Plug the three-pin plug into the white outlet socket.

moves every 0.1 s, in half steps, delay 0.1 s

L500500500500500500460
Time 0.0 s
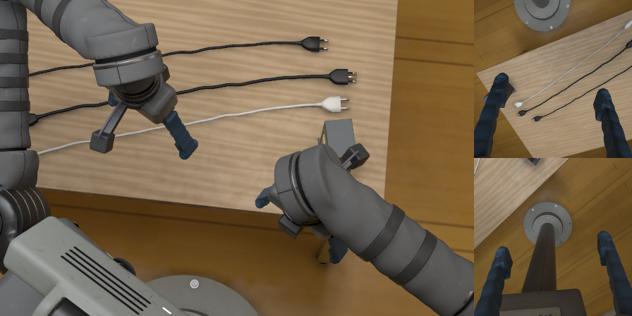C574 R517796309500600500579500439124e579752257 L462784347500600500421500561124e405755397

L510510507498492499460e494504502
L526526519495480497460e491514505
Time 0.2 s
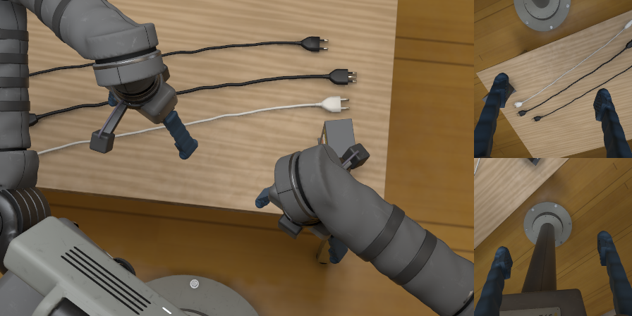C574 R517796309500600500579500439124e579752257 L462784347500600500421500561124e405755397

L548546536490464495460
L565564552486450494460
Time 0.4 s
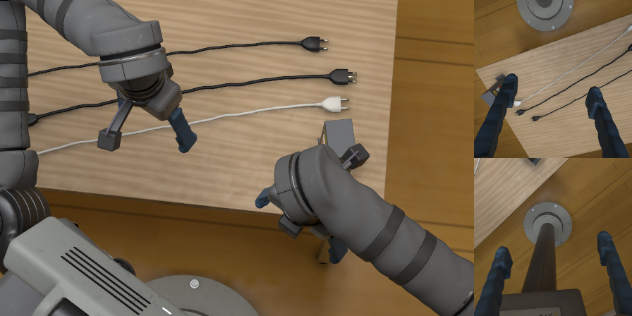C574 R517796309500600500579500439124e579752257 L464787348501600498417502556087e405756397

L578576561483440492464
L583584565483434490500
